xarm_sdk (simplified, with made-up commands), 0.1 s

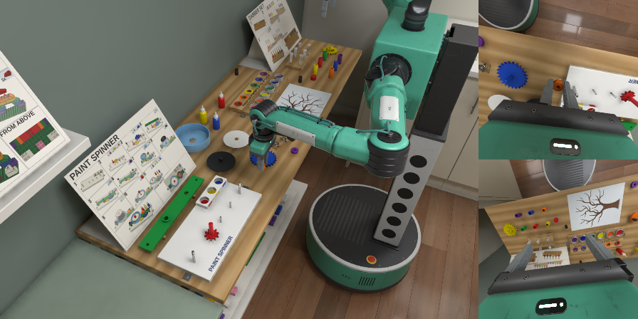R 408 -191 359, 0 0 -100, 0 100 0, 110. L 360 572 126, 0 -1 -100, -1 100 -1, 20. Base. Camera -9 1470 1050, 33 -65 -68, -89 -45 0
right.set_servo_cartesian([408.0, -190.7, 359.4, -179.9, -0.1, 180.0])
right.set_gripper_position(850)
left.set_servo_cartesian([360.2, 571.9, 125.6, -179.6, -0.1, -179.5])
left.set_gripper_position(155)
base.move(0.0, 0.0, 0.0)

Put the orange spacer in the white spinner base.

left.set_servo_cartesian([377.7, 620.7, 124.7, -180.0, 0.1, -179.4])
left.set_gripper_position(0)
base.move(0.1, 0.0, 0.0)
